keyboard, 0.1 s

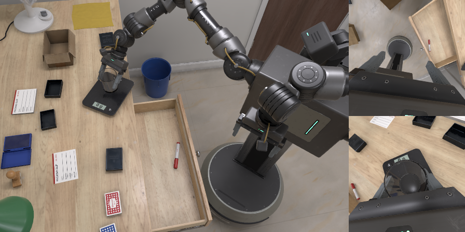R -247 1035 831, -37 74 -56, -83 0 56, 77. L 278 753 393, 0 100 0, -83 0 56, 110. Camera 1276, 5 84 53, 100 -5 0

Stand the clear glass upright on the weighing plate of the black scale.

R> f4 s1 x5
